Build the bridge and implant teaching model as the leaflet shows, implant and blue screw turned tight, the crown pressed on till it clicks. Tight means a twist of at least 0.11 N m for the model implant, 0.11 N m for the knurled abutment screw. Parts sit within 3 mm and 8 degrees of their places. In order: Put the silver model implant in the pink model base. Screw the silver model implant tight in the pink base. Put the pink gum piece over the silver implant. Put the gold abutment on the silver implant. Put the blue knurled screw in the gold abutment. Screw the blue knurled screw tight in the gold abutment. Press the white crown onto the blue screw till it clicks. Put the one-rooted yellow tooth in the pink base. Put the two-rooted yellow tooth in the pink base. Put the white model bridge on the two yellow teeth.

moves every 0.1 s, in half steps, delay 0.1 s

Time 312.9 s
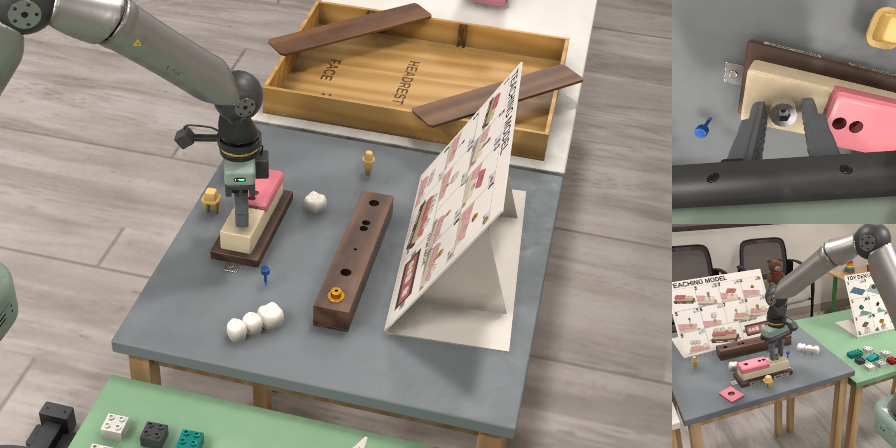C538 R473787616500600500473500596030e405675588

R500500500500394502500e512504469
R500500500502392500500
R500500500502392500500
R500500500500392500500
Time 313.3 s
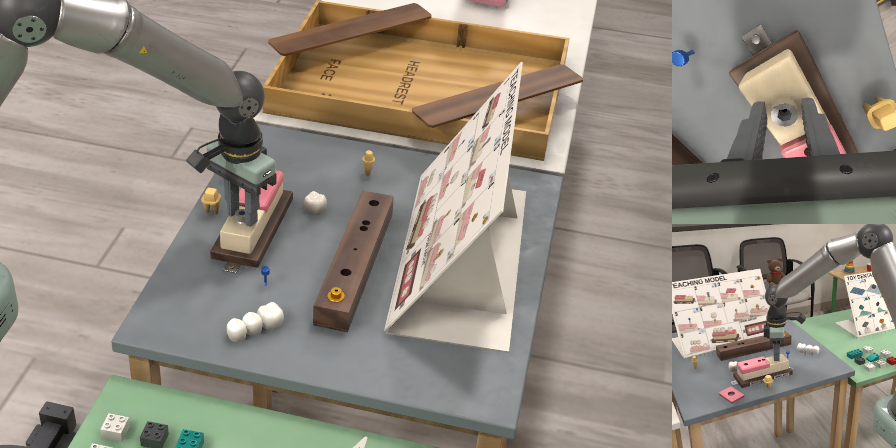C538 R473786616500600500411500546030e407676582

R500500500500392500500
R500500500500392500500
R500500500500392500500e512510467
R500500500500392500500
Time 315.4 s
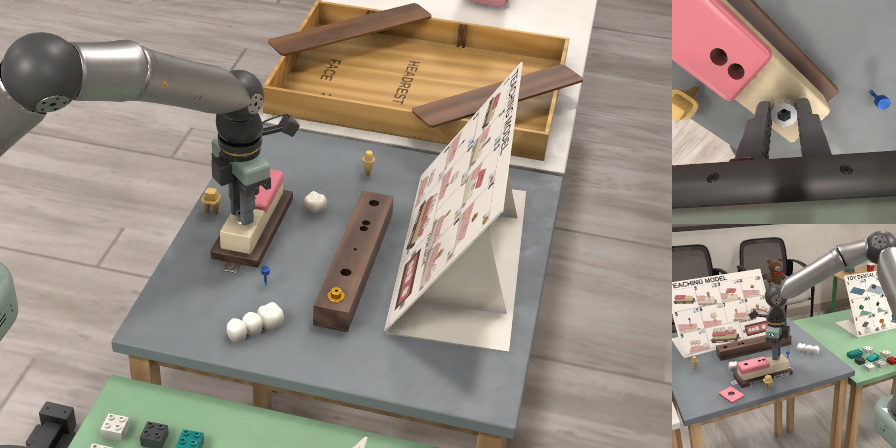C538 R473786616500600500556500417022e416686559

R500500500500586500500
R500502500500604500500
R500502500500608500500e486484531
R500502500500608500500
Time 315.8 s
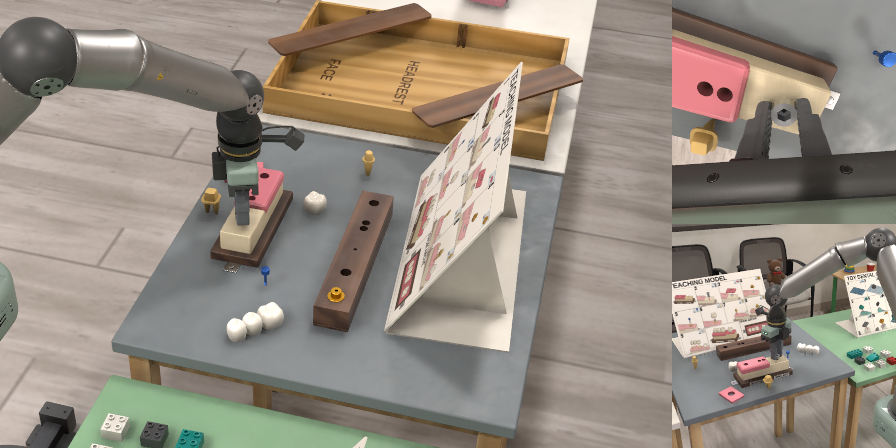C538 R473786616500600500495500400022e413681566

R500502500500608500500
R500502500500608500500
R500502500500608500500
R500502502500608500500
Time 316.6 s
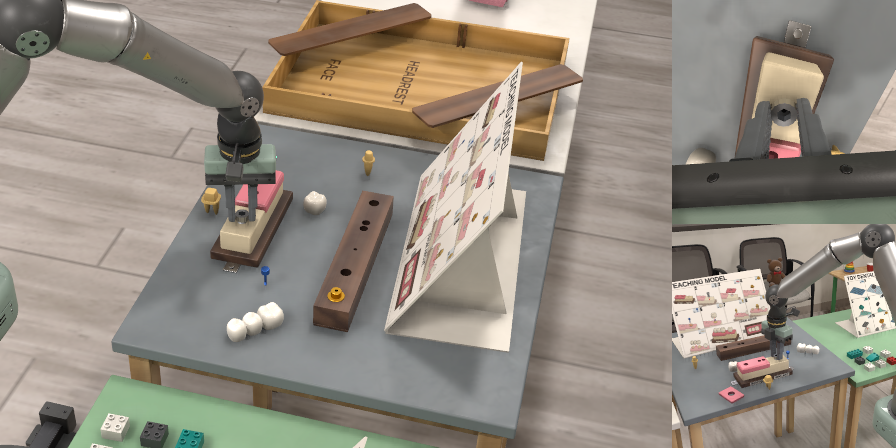C538 R473786616500600500401500513022e408676580

R500502502500608502500
R500502502500606500500
R502502502500606500500
R502502502500608500500e495500520
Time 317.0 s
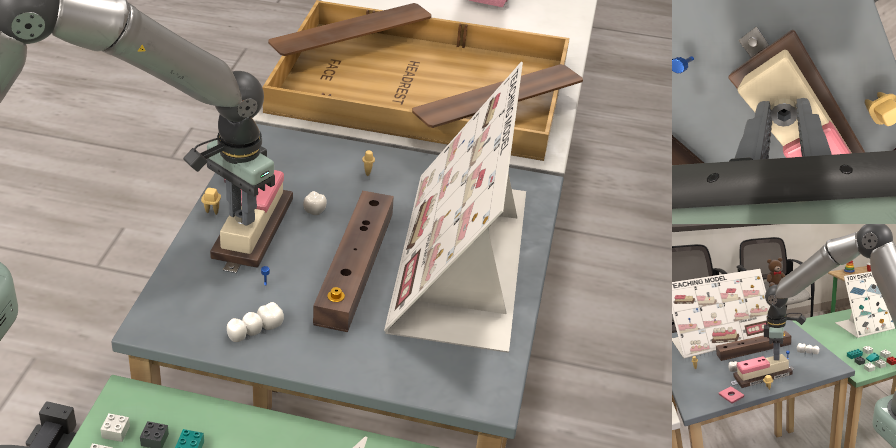C538 R473786616500600500442500581022e405675587

R502502502500608500500
R502502500500608500500
R502502500500608500500
R502502500500608500500
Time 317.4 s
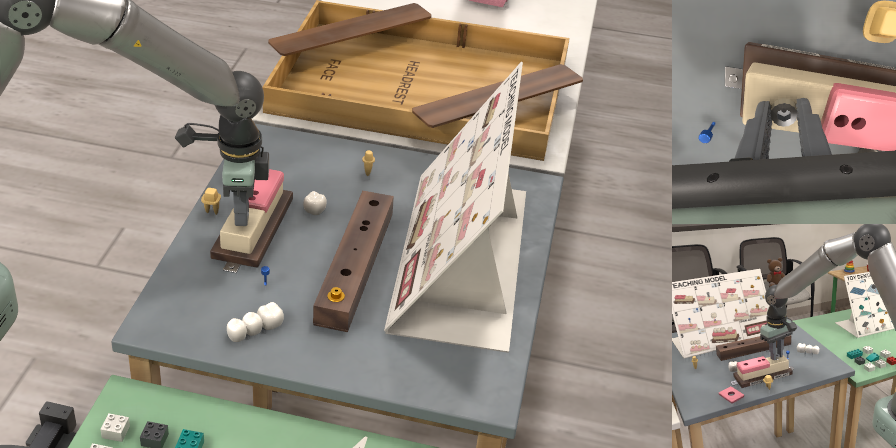C538 R473787616500600500530500595022e404675592

R502502500500608500500
R502502500500608500500
R502502500500608500500
R502502500498606500500e495502520
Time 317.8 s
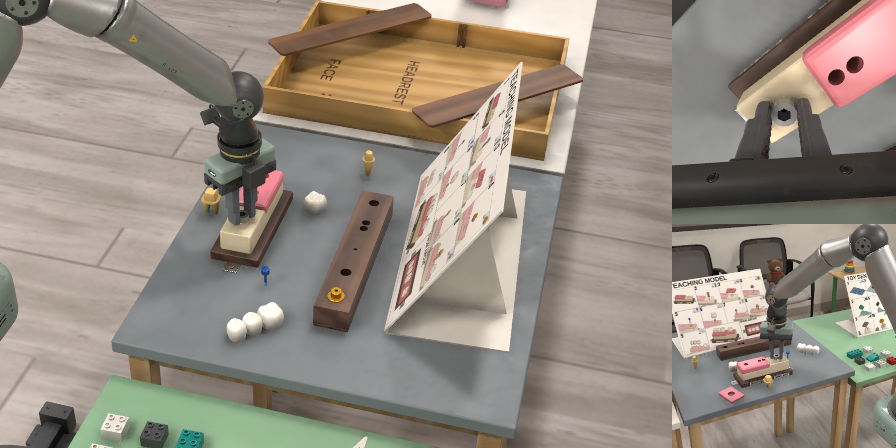C538 R473787616500600500586500551022e402675598

R500502500498606500500
R500502500500608500500
R500502500500608500500
R500502500500608500500
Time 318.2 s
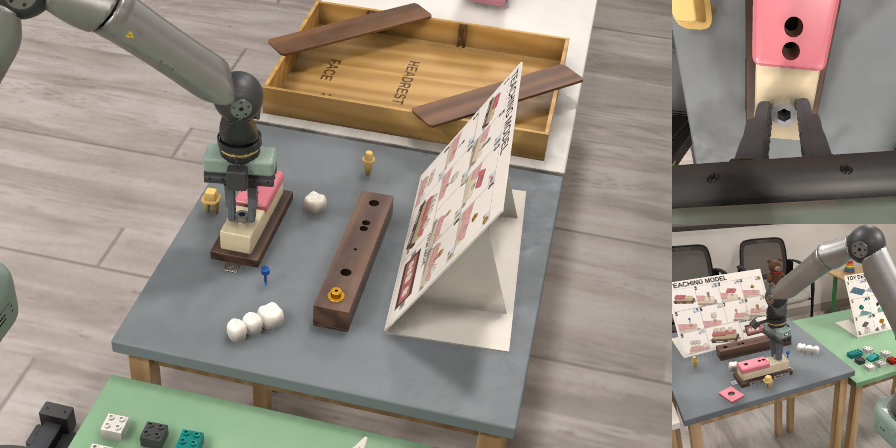C538 R473787616500600500596500472022e400675603

R500502500500608500500
R500502500500608500500
R500502500500600500500e497506522
R500502500500562500500
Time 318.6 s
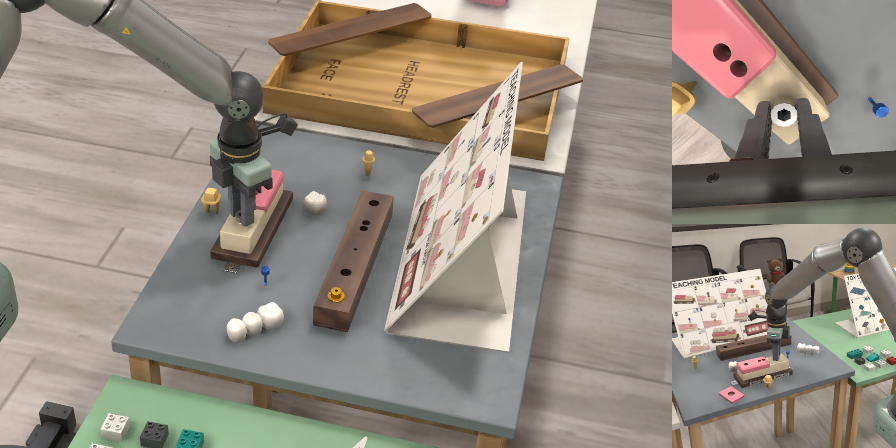C538 R473787616500600500546500411022e399677609

hold
hold
hold
R500502500500500500510
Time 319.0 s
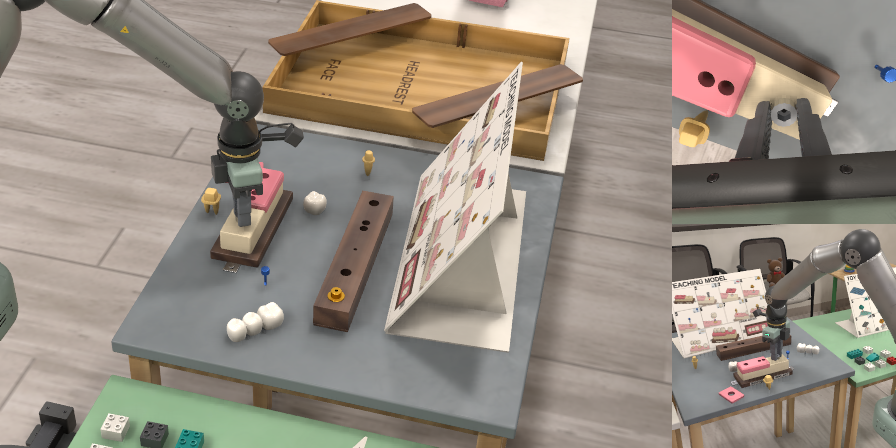C538 R473787616500600500529500404022e399677609

R500502500500500500509
hold
hold
R500500500500476500500
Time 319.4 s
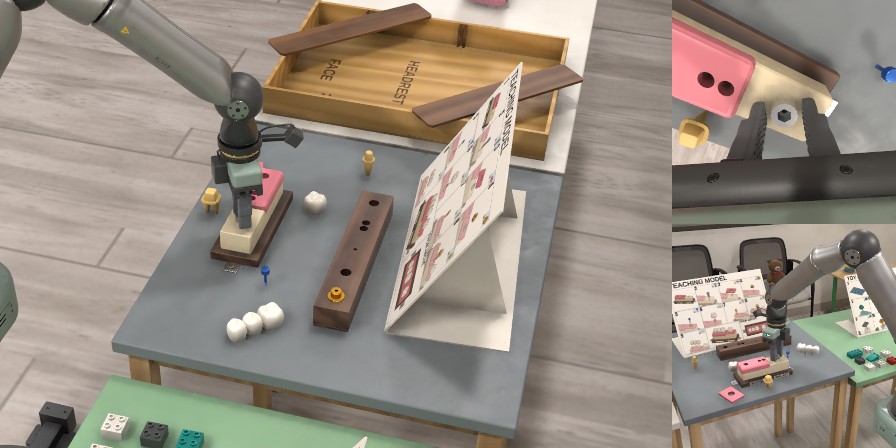C538 R473787616500600500529500404031e399677609

R500500500500434500500
R500500500500406500500
R500500500500398500500
R500500500500398500500
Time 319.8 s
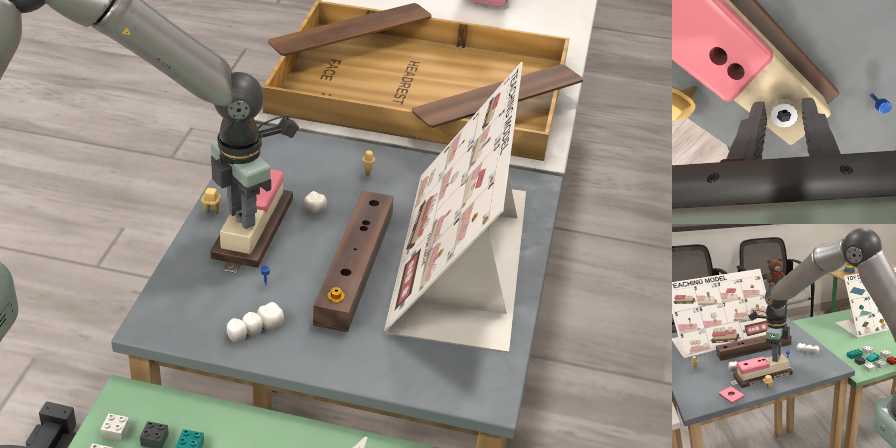C538 R473787616500600500573500431031e400676605

R500500500500398500500
R500500500500398500500e510496468
R500500500500398500500
R500500500500398500500
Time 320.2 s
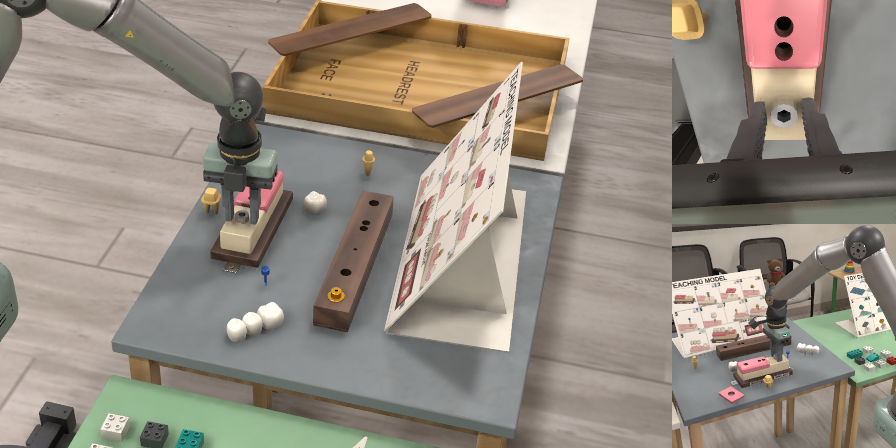C538 R473787616500600500600500502031e402675599

R500500502500396500500
R500500500500396502500
R500500498500398502500
R500500500500398500500
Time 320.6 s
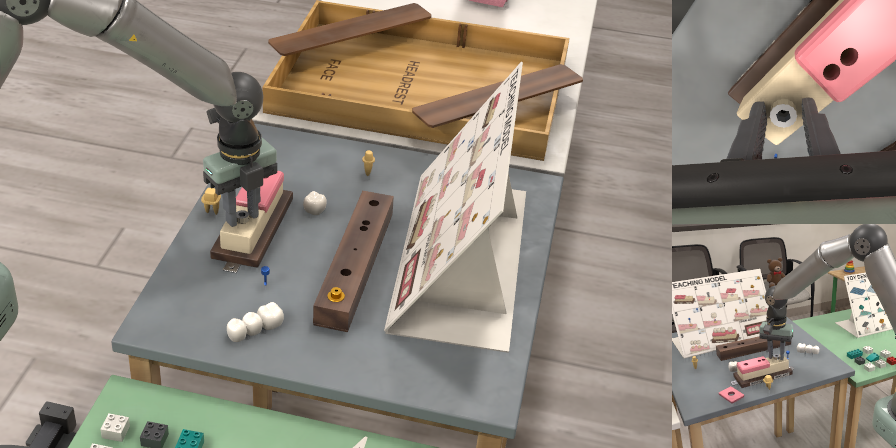C538 R473787616500600500569500573031e403675594

R500500500502398500500
R500500500500398500500e510502470
R500500500500398500500
R500500500500398500500
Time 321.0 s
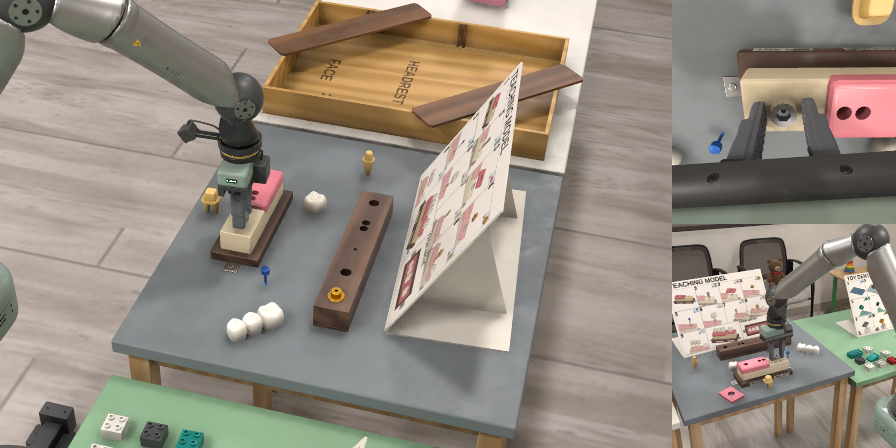C538 R473787616500600500498500600031e405675589

R500500500500398500500
R500500500500398500500
R500500500500398500500
R500500500500398500500
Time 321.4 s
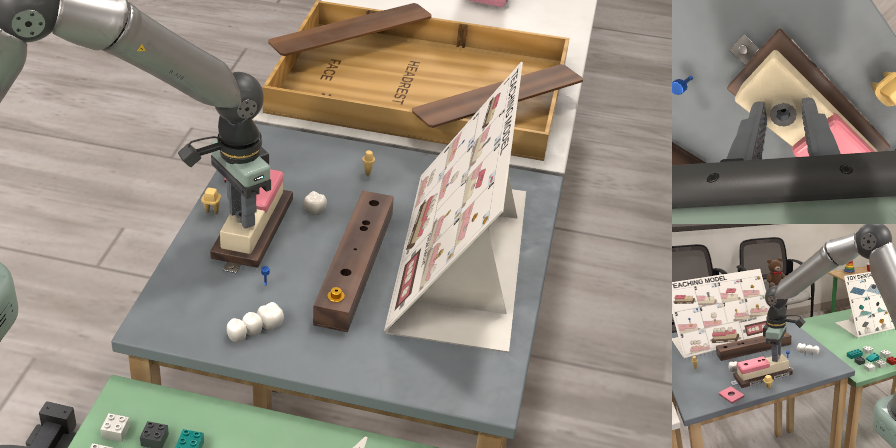C538 R473787616500600500428500569031e407676584

R500500498500396500500e512508467
R500500498500396500500
R502500500500398500500
R500500502500398500500
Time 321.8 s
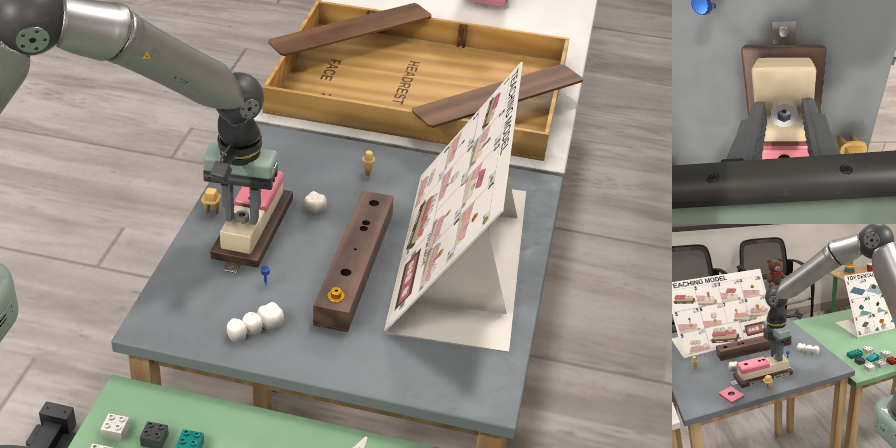C538 R473787616500600500400500498031e409678577

R500500500500398500500
R500500500500398500500
R500500500500398500500e516512465
R500500498500398500500
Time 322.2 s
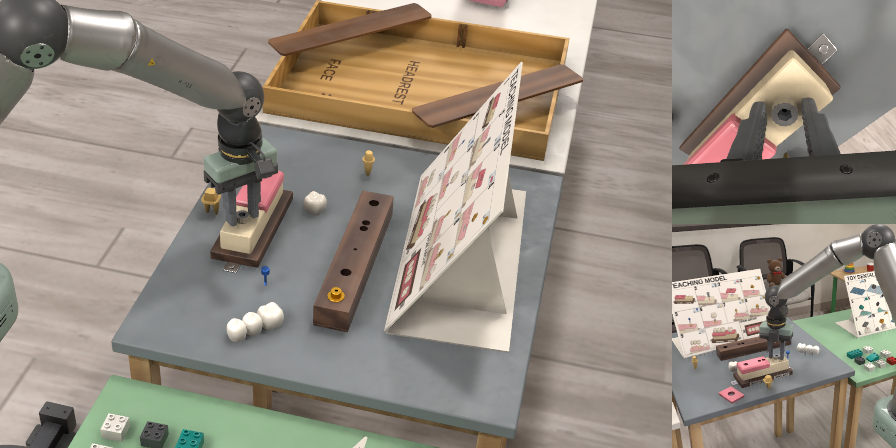C538 R473787616500600500431500428031e412680571

R500500498502398500500
R500502502502398500500
R500500500500398500500
R500500500500420500500
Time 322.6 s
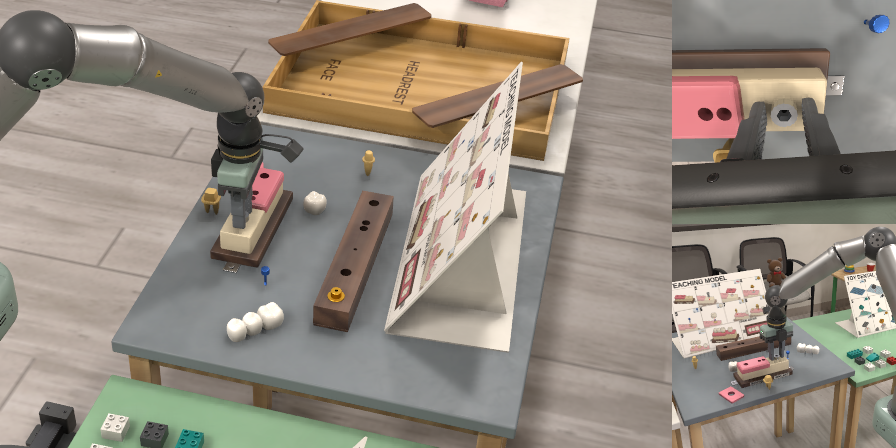C538 R473787616500600500501500400031e415683564

R500500500500462500500
hold
hold
R500500500500502500469
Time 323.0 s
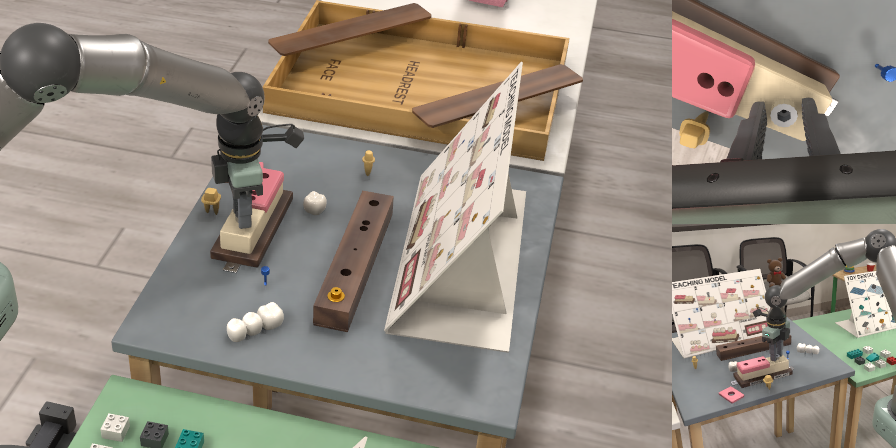C538 R473787616500600500528500404031e415684562

hold
R500500500500500500500
hold
R500500500500508500500
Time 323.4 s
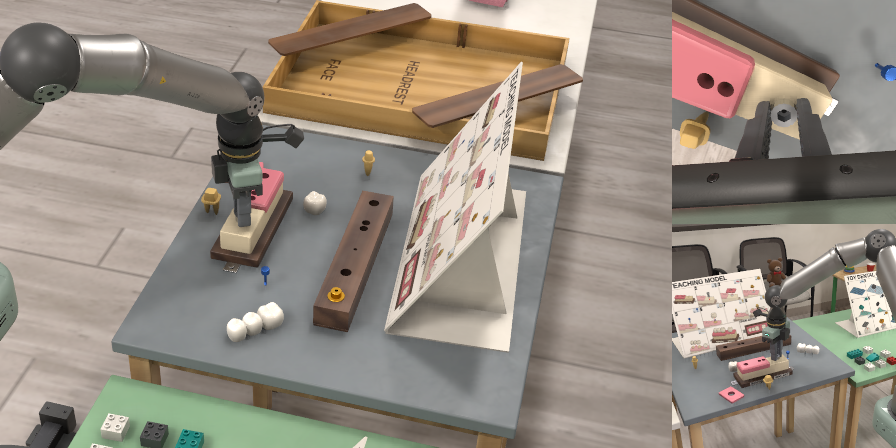C538 R473787616500600500528500404022e415684562

R500500500500544500500
R500500500500582500500e489488521
R500500500500598500500
R500502500500602500500
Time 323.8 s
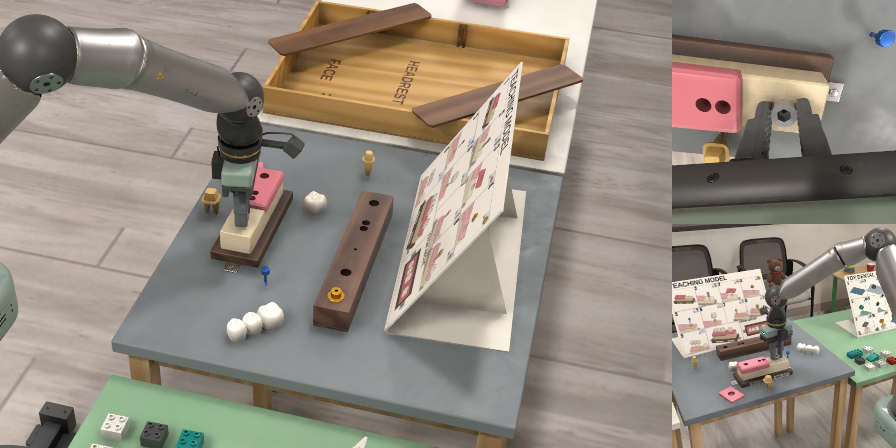C538 R473787616500600500476500403022e413682567

R500502500500602500500
R500502500500602500500
R500502500500604500500
R500502502500604500500
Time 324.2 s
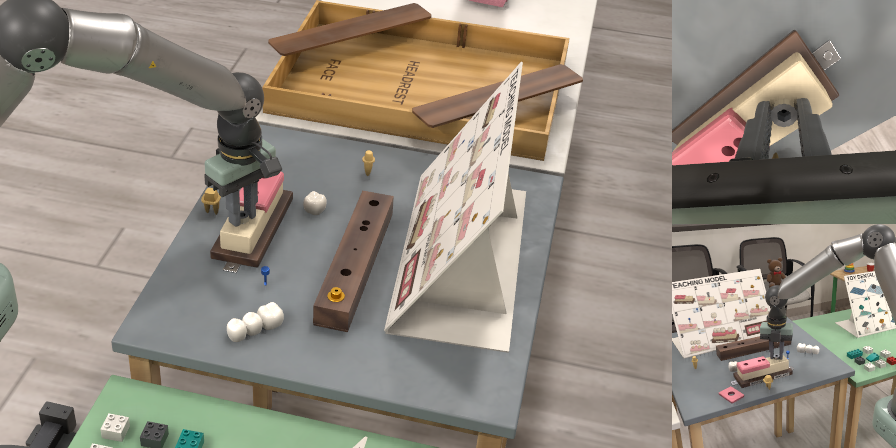C538 R473787616500600500414500448022e410678574

R500502502500602500500e493494526
R500502502500602500500
R500502502500602502500
R500502502500602502500
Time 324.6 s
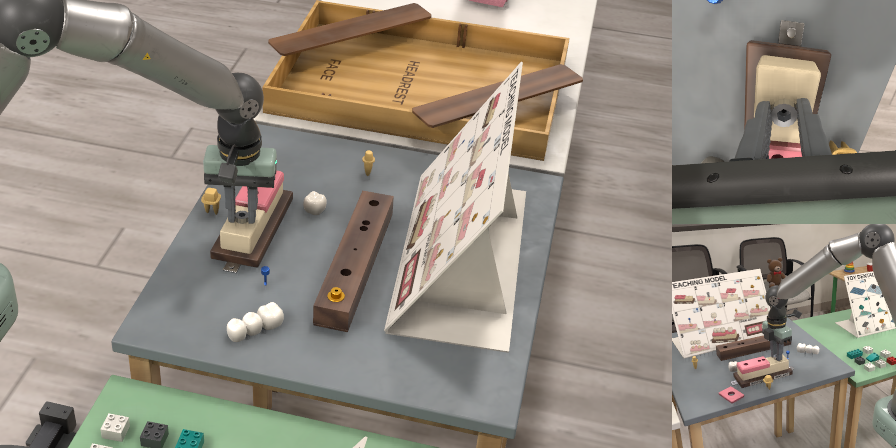C538 R473787616500600500403500524022e408677580

R500502502500602500500
R500502502500602500500
R502502502500602500500
R502502502500602500500e495498520
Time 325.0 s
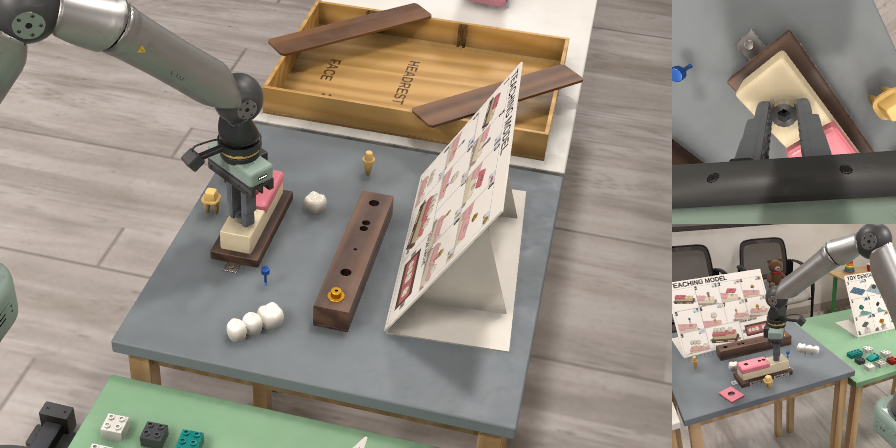C538 R473787616500600500448500585022e406676587

R502502502500602500500
R502502500500604500500
R502502500500604500500
R502502500500602500500
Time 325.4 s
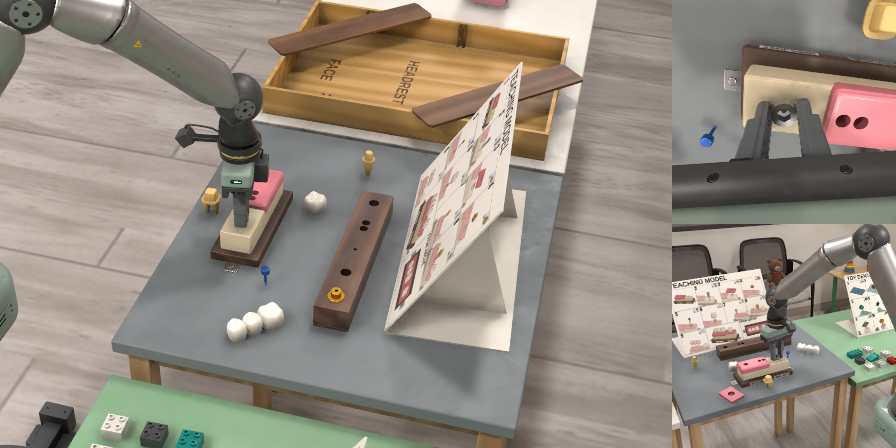C538 R473787616500600500523500597022e404675592

R502502500500602500500
R502502500500602500500
R502502500500602500500e497502518
R502502500500602500500
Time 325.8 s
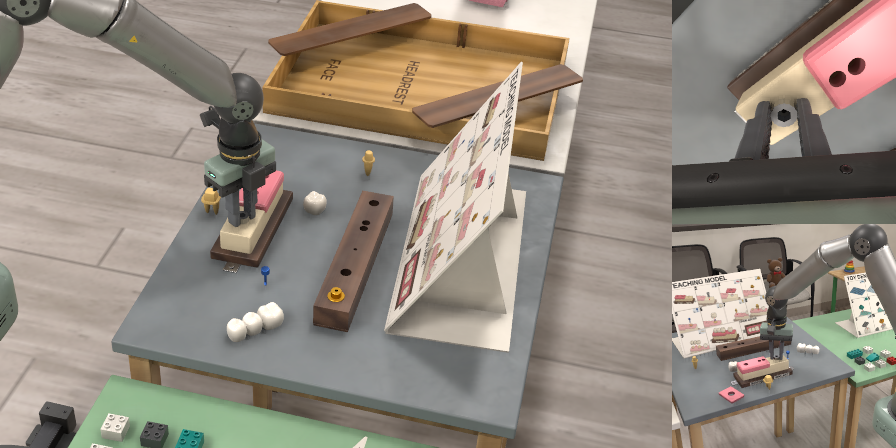C538 R473787616500600500585500553022e403675597

R502502500500602500500
R500502500500602500500
R500502500500604500500
R500502500500604500500
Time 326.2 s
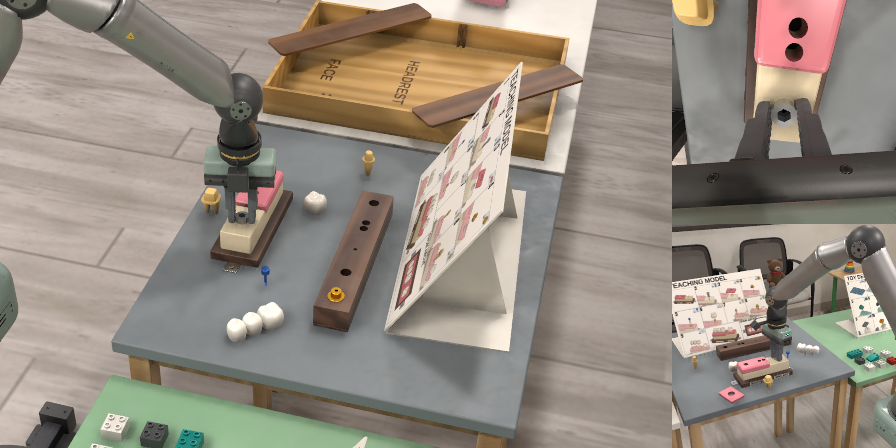C538 R473787616500600500597500477022e401676602

R500502500500602500500
R500502500500602502500e497506522
R500502500500604502500
R500502500500598500500
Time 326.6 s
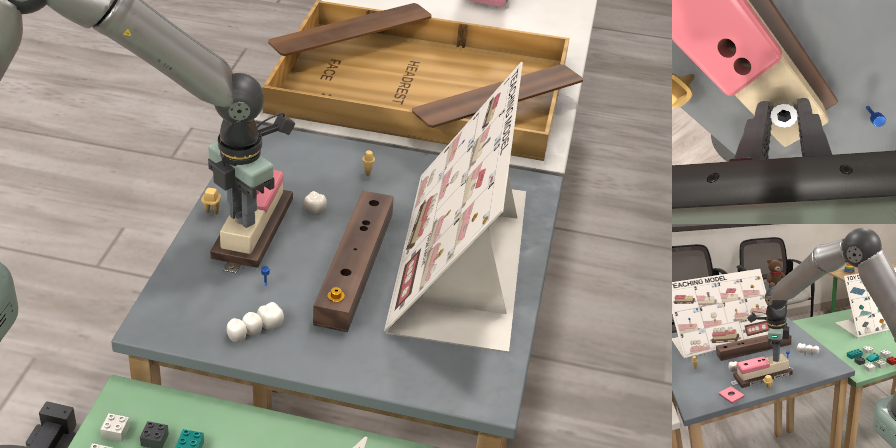C538 R473788616499600500553500415022e400677608

R500502500498560498500
R500502500500522500500
hold
hold
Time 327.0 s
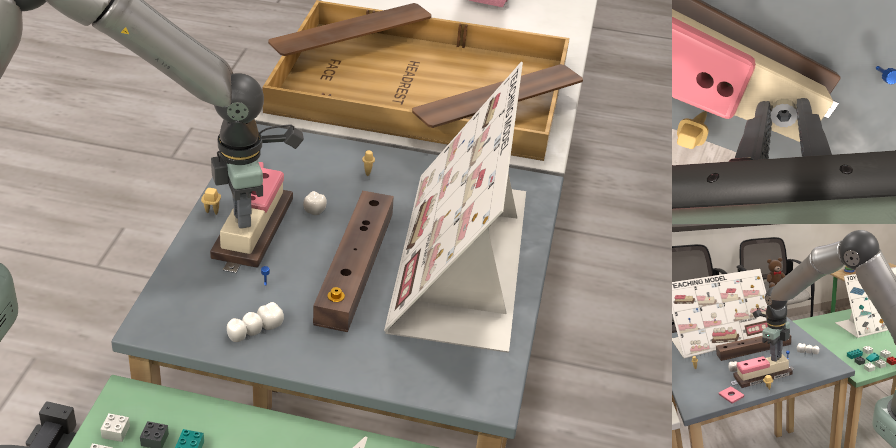C538 R473788616500600500529500404022e399677610

R500502500500500500512
hold
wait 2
R500498500
R500482500
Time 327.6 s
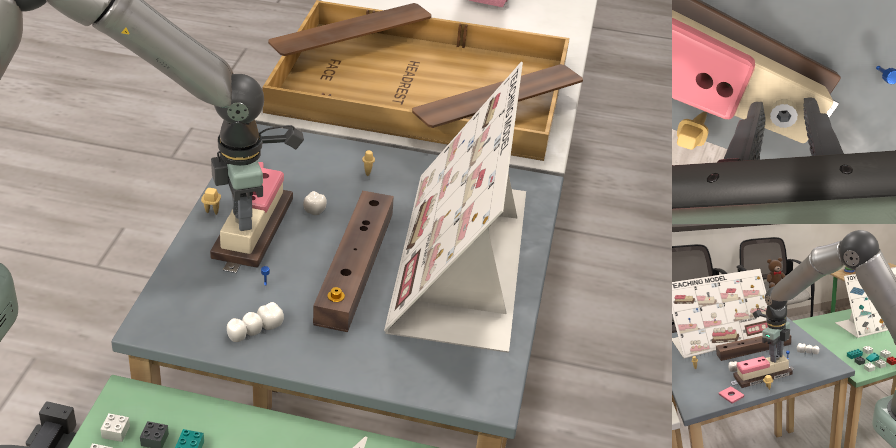C538 R473788616500600500529500404034e399677610

R500460500
R500438500
R500426500
R500420500
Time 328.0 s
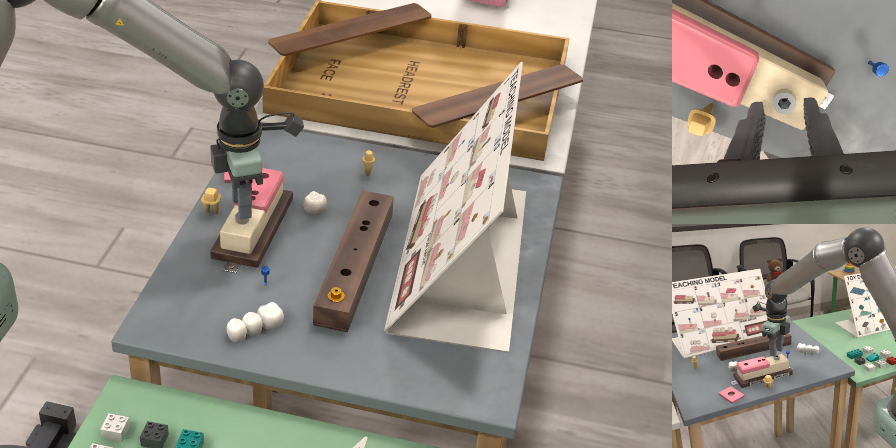C538 R473778616500600500529500404034e394673607

R500424500
R500440500
R500458502
R500478500
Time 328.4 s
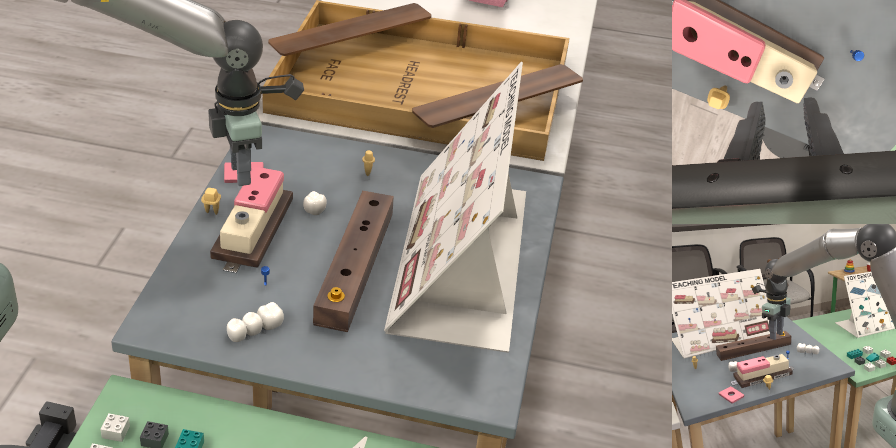C538 R473763616500600500529500404034e389671605

hold
hold
hold
B497500504
B488500517
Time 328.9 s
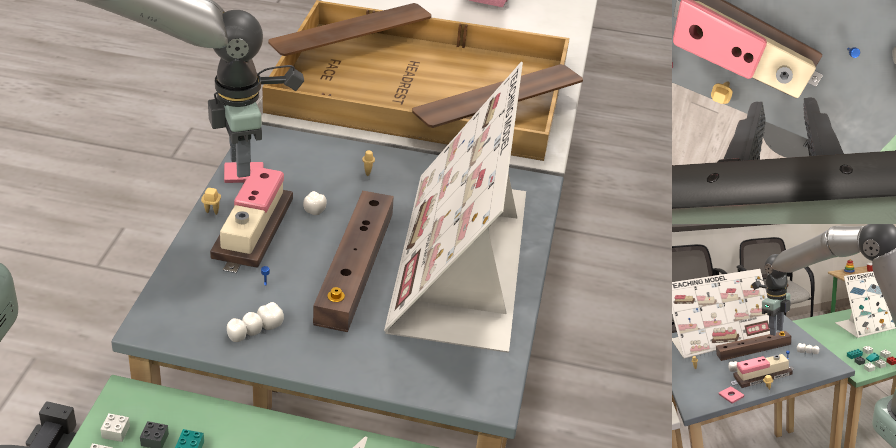C538 R473761616500600500529500404034e389670604

B476500534
B464501549
B457502559
B453504565
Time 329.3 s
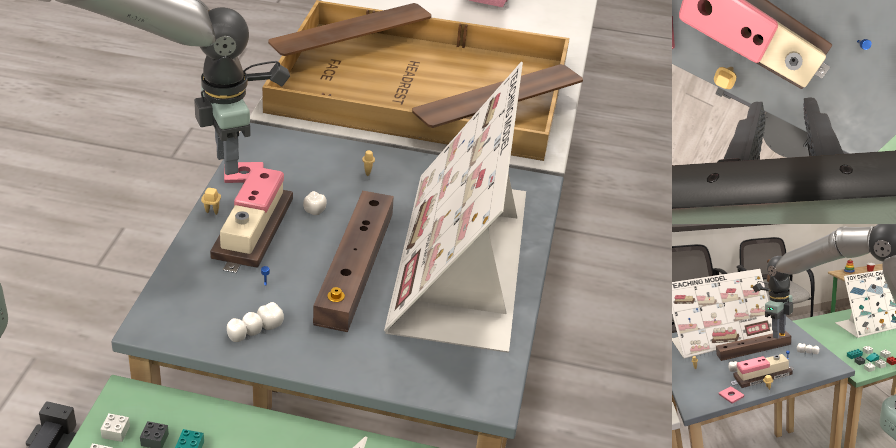C538 R461761618500600500542500409034e380670595

B454507564
B459508558
B467508548
B478507533
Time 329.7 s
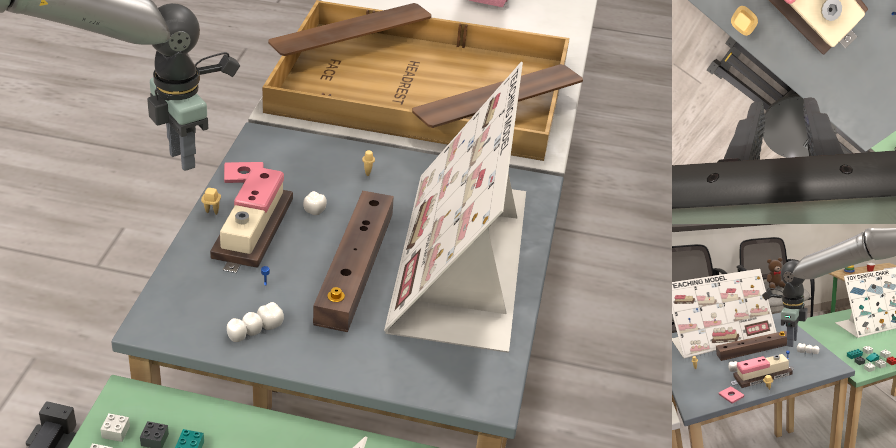C538 R446761619500600500556500417034e368670582

B490503515
R502502502
hold
hold
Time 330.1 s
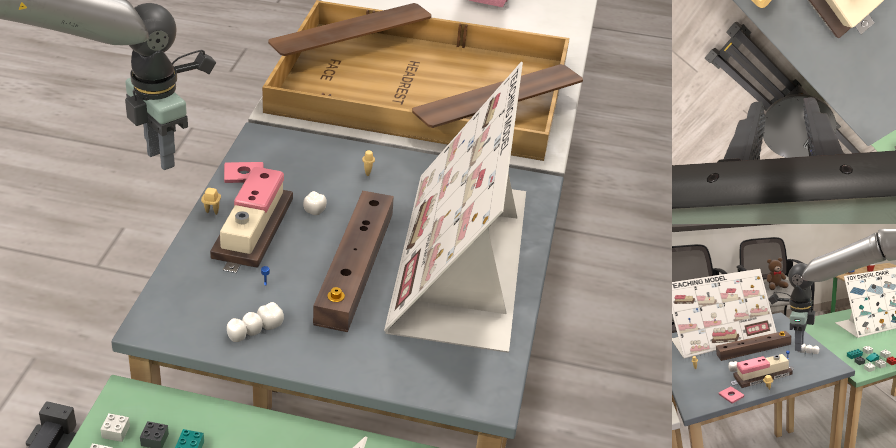C538 R441761620500600500560500420034e366671581

hold
hold
R505502510500484500500
R513506523500466500500
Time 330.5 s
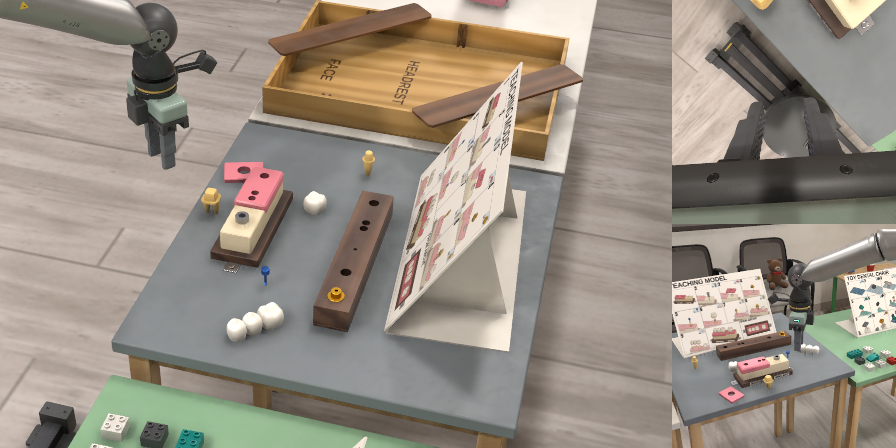C538 R441761620500600500564500423034e367671581

R520512535500448500500
R526514543500432500532
R530514550500424500500
R529514552500422500500
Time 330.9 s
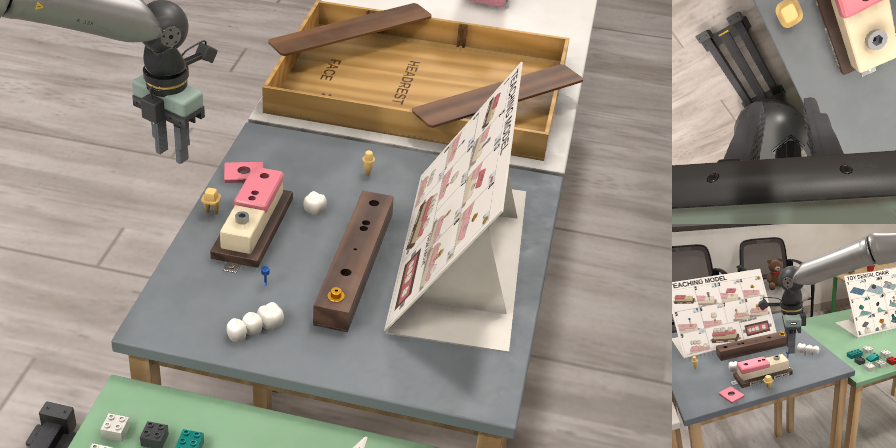C538 R446764628500600500589500454061e373676587

R529516554502420500500
R529516554502420500500
R531514552500420500500
R531514552500420500500
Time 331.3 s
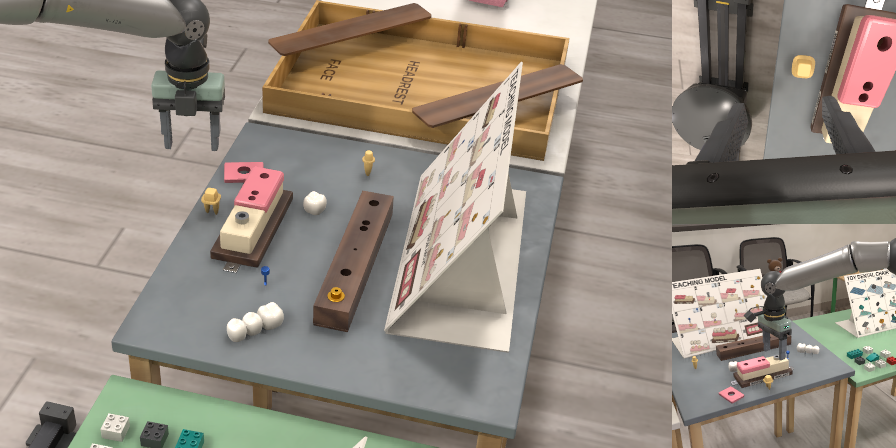C538 R453767640500600500599500513066e382683592

R529516552502420500500
R529516552502420500500
R531516552500422500500
R531516554500422498500
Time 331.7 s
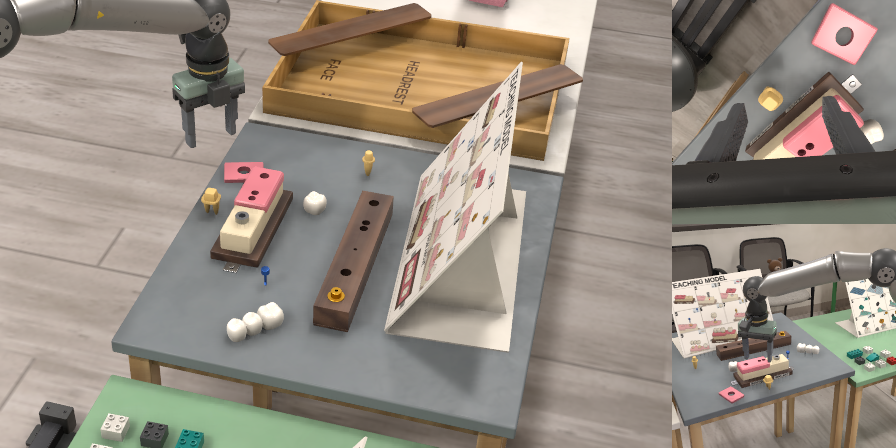C538 R459770651499600500573501568066e392693597

R529520554502420498500
R530528550502420500500
R530546548500426500500
R526560543500434500500
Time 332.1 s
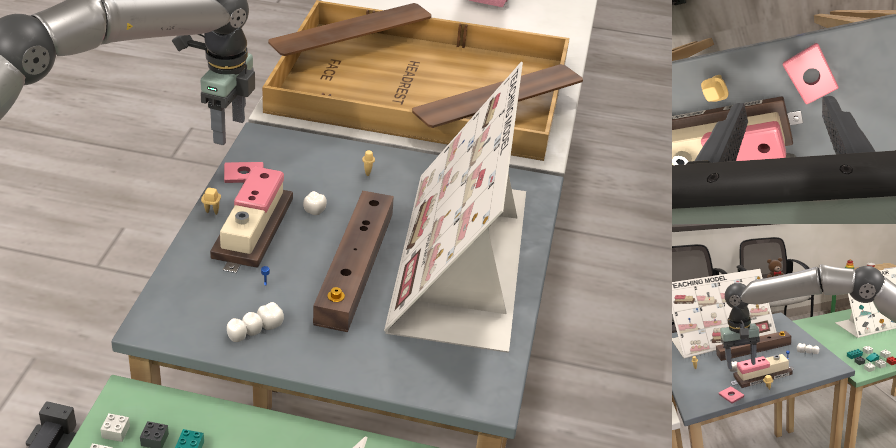C538 R466775662500600500522500598066e401708603

R517566529500456500500
R509566514502476500500
R502560508
R500554502500498500500
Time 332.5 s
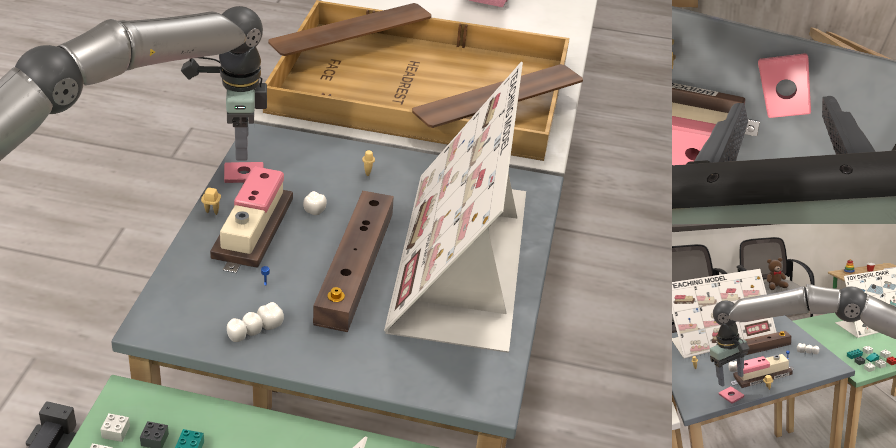C538 R469790668500600500492500600066e405719606

R500534500
R500516500
hold
hold
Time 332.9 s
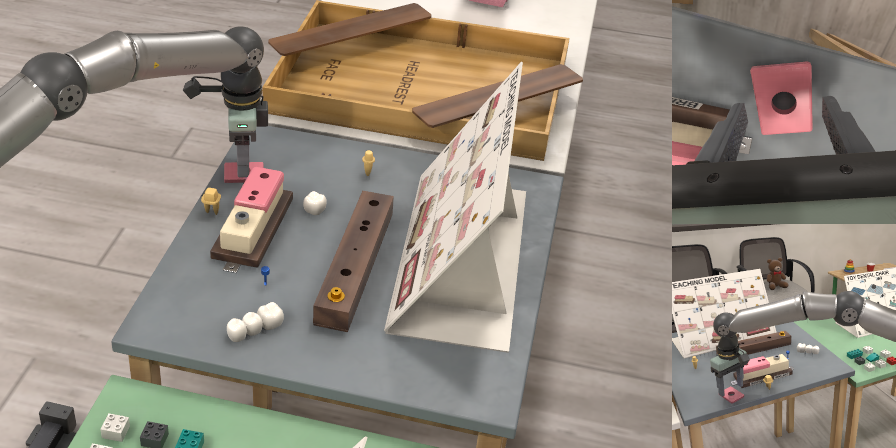C538 R469796668500600500492500600066e405720607

hold
R502512500
R502522500e506508496
R502526500e504508496
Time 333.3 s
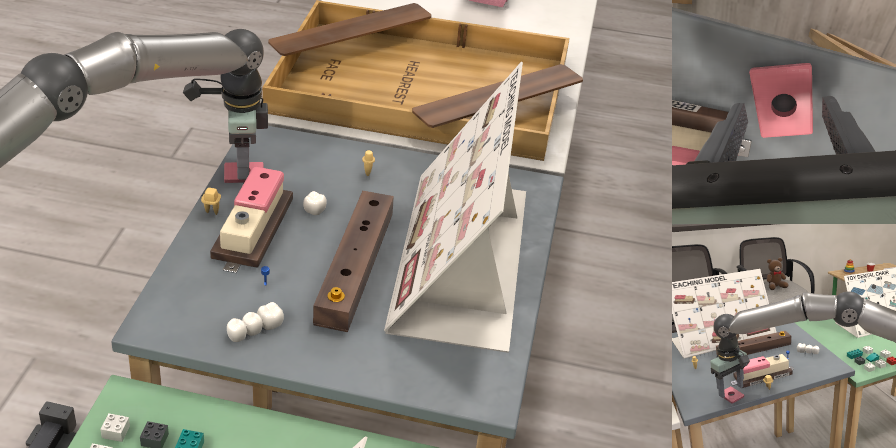C538 R469799668500600500492500600066e406721607

R500520500e502506498
R500514500
hold
R500500500
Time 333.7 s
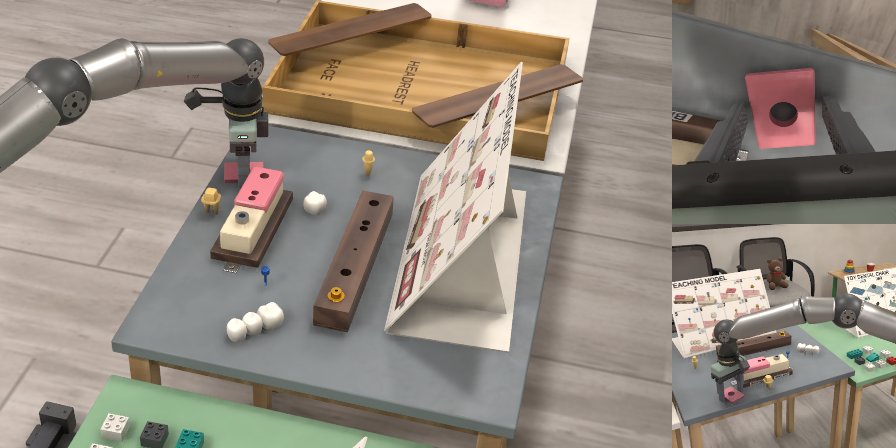C538 R470802668500600500492500600066e407722607

R500500500500500498460
R500500500500500498460
R500500500500500500460
R500500500500500500490
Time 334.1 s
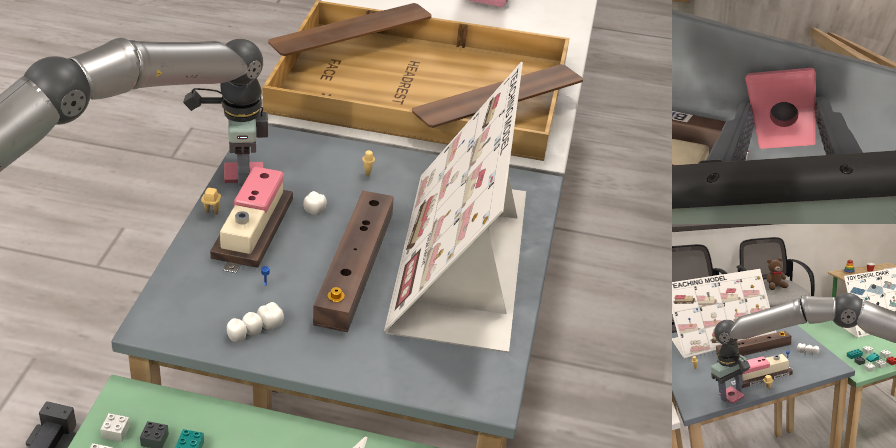C538 R470802668500600500492500600053e406722607

R500500500500500500490
R500500500500500500490
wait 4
R500476500
R500448500500498500500
R500422492500494500500
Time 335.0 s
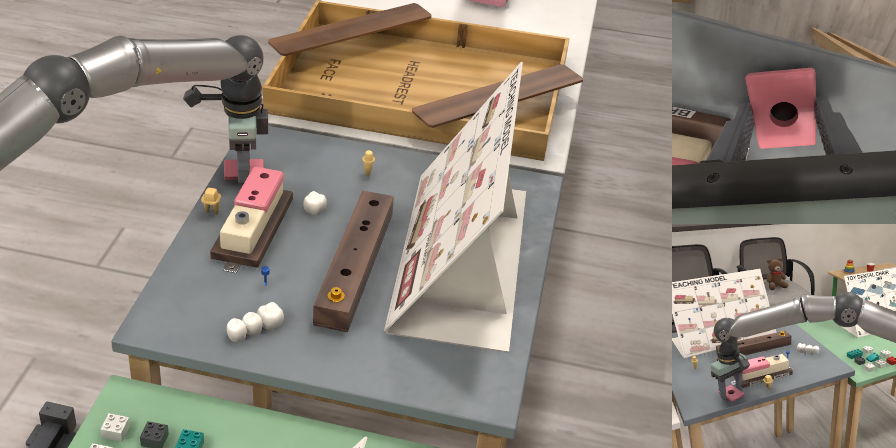C538 R470796668500600500492500600053e406720606

R501416482500488500500
R502428466500478500500
R502452454500470502500
R503472450500466502500
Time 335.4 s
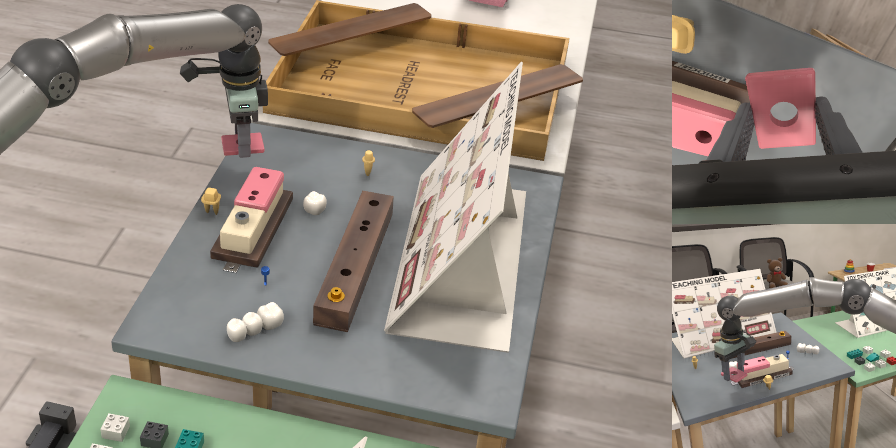C538 R470781661500600500476500597053e404709600

R503484448500466500500
R503492450500466500500
R505498448500464500500
R505500448500464500500
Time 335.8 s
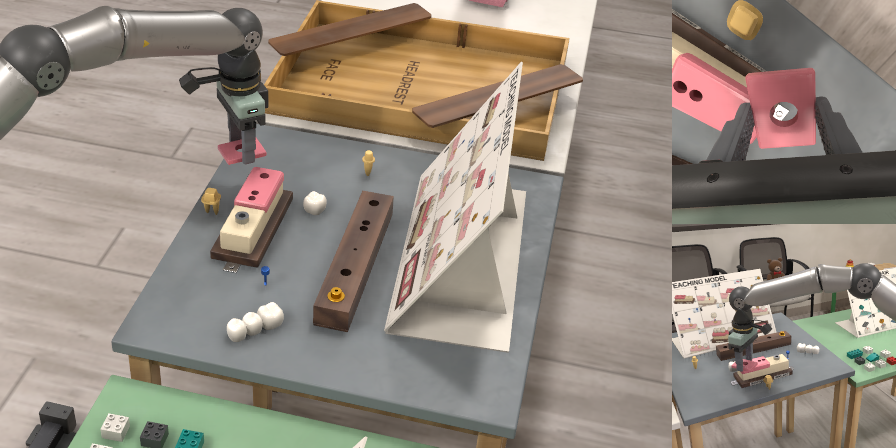C538 R471779650500600501451500587053e404700592

R503500448500466500500
R505500448500466500500
R505500448500464500500
R503500448498466500500
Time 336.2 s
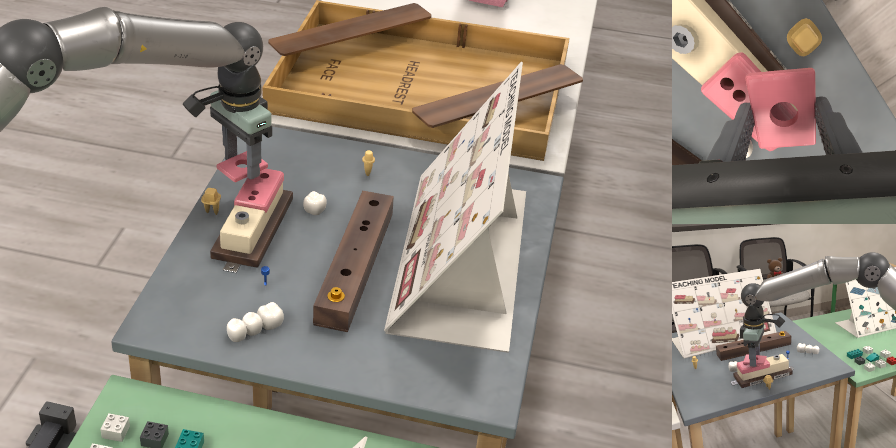C538 R471779639500600501430500571053e404694584

R503500448500466500500
R503502448500466500500
R505500446500466500500
R503502450500464500500
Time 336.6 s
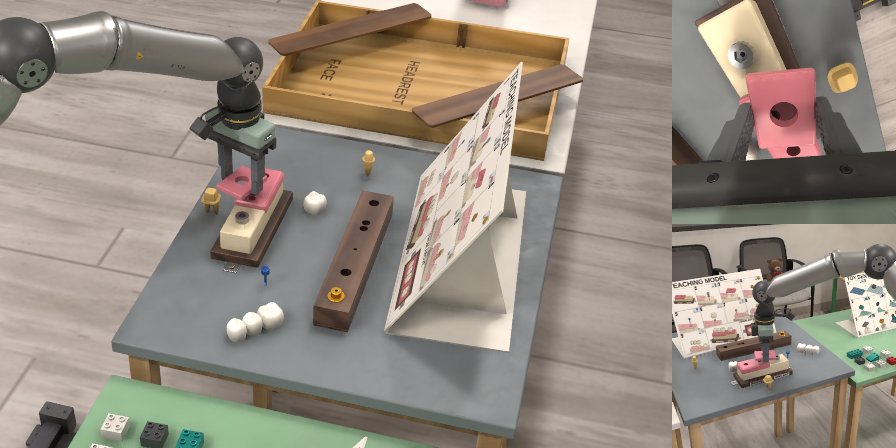C538 R472780626500600501412500547053e404690577

R505504450500466500500e504488460
R504510452500468500500
R504514458500474500500
R501514478500484500500
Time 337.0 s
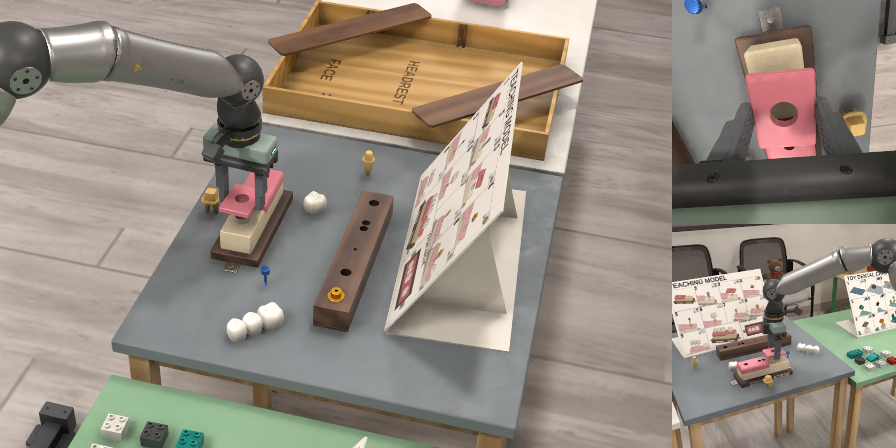C538 R473782616500600501404500527053e404688569

R500510494
R500504500
hold
hold
R500506500498500500500
